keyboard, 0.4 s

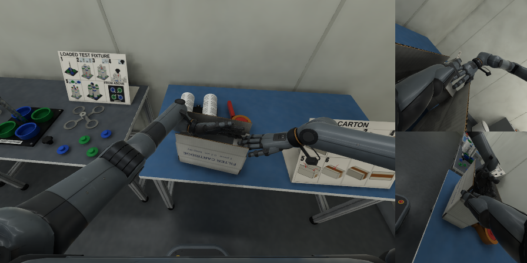R 263 579 333, 3 100 -1, -91 3 41, 29, tips 58 103 74, 33 143 96, 6 154 101, -22 144 97. L 101 525 360, 45 2 -89, -89 0 -45, 26, tips 58 -103 74, 33 -141 99, 6 -150 106, -22 -142 101. Base. Head 0 52. Camera 1518, 0 78 62, 100 0 0

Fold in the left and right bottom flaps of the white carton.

R> d1 r3 x1 middle 0 -1 1 L> ring 0 -2 -3
